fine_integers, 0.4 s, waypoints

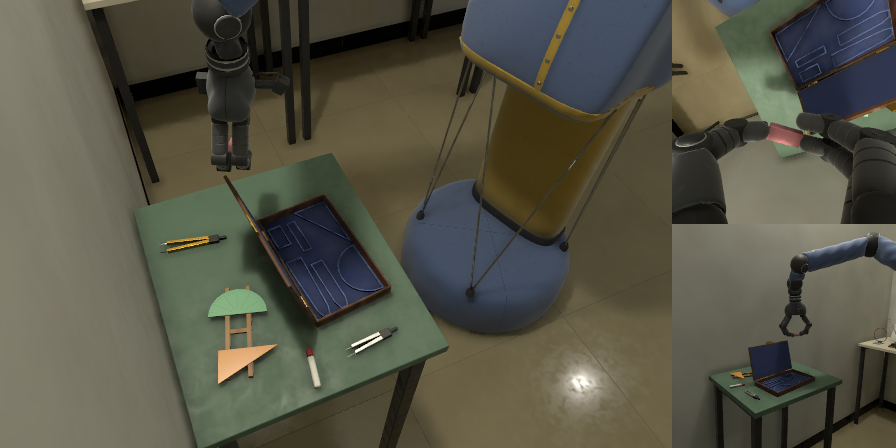R 802 -138 193, -2 -9 -100, 69 72 -8, 33, tips 0 -29 159, 15 23 158, -15 30 160. Camera 1141 470 844, -43 -45 -78, -75 66 2
80179,-13804,19343,11545,29059,-1404,3308,0,-2881,15853,1517,2313,15814,-1517,3041,16012

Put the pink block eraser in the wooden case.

78561,-9414,12794,4258,31262,-2051,1852,0,-2338,15617,1517,2303,15822,-1517,2164,15720
